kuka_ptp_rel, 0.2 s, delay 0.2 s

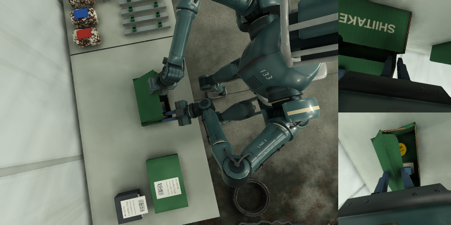R joints 122 9 -120 89 -78 62 -15, 529 -9 979, 36 -1 -93, -93 2 -36, 33. L joints 107 28 -130 126 -164 79 121, 513 114 922, 91 -1 -42, 2 100 2, 15. Torso joints 337. Base. Camera 513 221 1822, -3 -14 -99, -98 20 0

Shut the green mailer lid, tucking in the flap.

R: GRIP(32.3)
L: PTP_REL {A1 0.81, A2 0.83, A3 0.88, A4 4.40, A5 0.83, A6 3.44, A7 0.01}
